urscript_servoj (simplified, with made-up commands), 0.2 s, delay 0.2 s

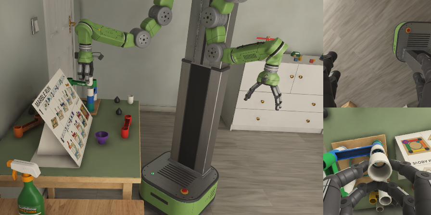R joints 19 8 25 73 131 134 77, 509 -342 189, 1 1 -100, 82 57 2, 26, tips 18 -17 146, 18 25 147, -18 5 141, -18 -5 141. L joints 81 -36 43 106 60 -148 69, 121 446 211, 0 0 -100, 0 -100 0, 126, tips 18 74 147, 18 -74 147, -18 -74 147, -18 74 147. Torso joints 842. Base. Camera 1406 772 688, -75 -52 -41, -60 79 9
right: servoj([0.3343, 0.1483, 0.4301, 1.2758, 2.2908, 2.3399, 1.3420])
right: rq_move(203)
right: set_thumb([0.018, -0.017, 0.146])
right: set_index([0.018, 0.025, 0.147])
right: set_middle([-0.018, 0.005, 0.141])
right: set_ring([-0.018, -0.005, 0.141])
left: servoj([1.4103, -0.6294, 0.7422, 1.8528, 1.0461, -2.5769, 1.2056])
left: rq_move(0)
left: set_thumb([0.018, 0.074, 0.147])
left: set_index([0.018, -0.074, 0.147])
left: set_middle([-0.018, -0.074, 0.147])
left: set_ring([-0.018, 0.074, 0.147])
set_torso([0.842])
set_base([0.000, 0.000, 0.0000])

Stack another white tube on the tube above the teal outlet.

right: servoj([0.3325, 0.1343, 0.4063, 1.2930, 2.3258, 2.2926, 1.3753])
right: rq_move(233)
right: set_thumb([0.018, 0.015, 0.128])
right: set_index([0.018, -0.024, 0.118])
right: set_middle([-0.018, -0.025, 0.121])
right: set_ring([-0.018, 0.024, 0.121])
set_base([0.000, 0.000, 0.0001])
